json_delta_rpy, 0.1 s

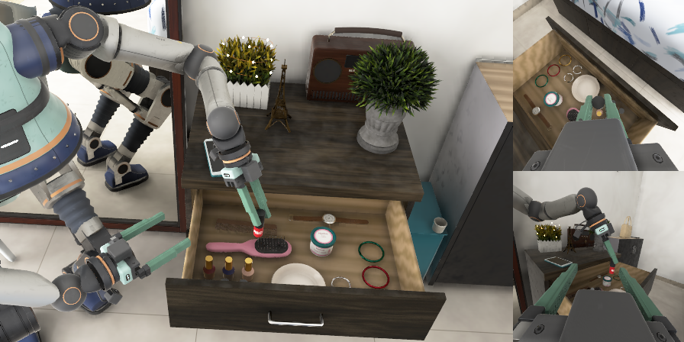R 460 163 761, 3 100 1, 100 -3 0, 80. L 532 350 730, 52 4 -85, 7 -100 -1, 21. Camera 1044 -212 1572, -51 53 -68, 69 72 5

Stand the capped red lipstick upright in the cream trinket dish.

{"right": {"position": {"x": -0.2, "y": -0.4, "z": 0.1}}, "left": {"position": {"x": 12.8, "y": 10.0, "z": -16.6}, "rotation": {"roll": 0.0, "pitch": 0.1, "yaw": -0.1}, "grip": 0.16}}
